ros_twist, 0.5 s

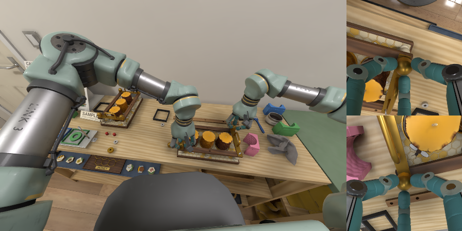R 455 -338 102, 0 0 -100, 83 56 0, 19, tips 0 -17 146, 16 9 146, -16 9 146. L 374 -60 100, 0 0 -100, -59 81 0, 23, tips 0 20 147, 17 -10 147, -16 -9 147. Base. Head -4 45. Camera 107 -8 548, 70 -4 -71, -6 -100 0

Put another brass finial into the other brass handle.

right_twist: {linear: {x: 0.000, y: 0.000, z: 0.005}, angular: {x: 0.00, y: -0.01, z: 0.69}}
right_gripper: {position: 0.020}
right_thumb: {thumb_x: 0.000, thumb_y: 0.000, thumb_z: 0.000}
right_index: {index_x: 0.000, index_y: 0.000, index_z: 0.000}
right_middle: {middle_x: 0.000, middle_y: 0.000, middle_z: 0.000}
left_twist: {linear: {x: 0.001, y: 0.000, z: 0.005}, angular: {x: 0.00, y: -0.01, z: 0.77}}
left_gripper: {position: 0.024}
left_thumb: {thumb_x: 0.000, thumb_y: 0.000, thumb_z: 0.000}
left_index: {index_x: 0.000, index_y: 0.000, index_z: 0.000}
left_middle: {middle_x: -0.002, middle_y: -0.002, middle_z: 0.000}
cmd_vel: {linear: {x: 0.000, y: 0.000}, angular: {z: 0.000}}
head: {pan: 0.00, tilt: 0.00}
